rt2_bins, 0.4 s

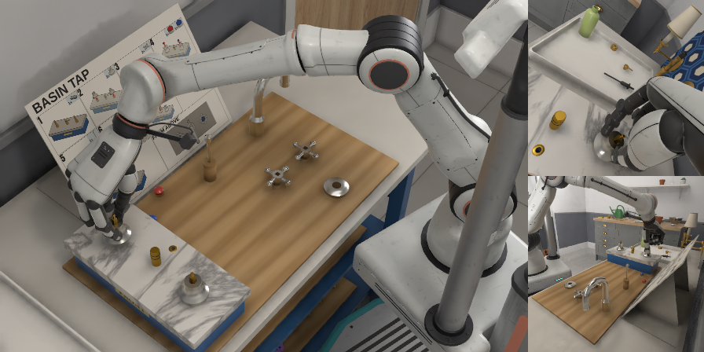R 417 580 129, -1 -1 -100, -17 99 -1, 0, tips 4 49 177, 39 77 178, 9 63 98, -14 59 88, -31 57 80. Camera -523 920 1352, 54 -39 -75, -58 -82 1

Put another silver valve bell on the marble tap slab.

0 128 128 128 128 128 128 255 133 126 128 125 130 127 128 128 128 128 128 128 128 128 128
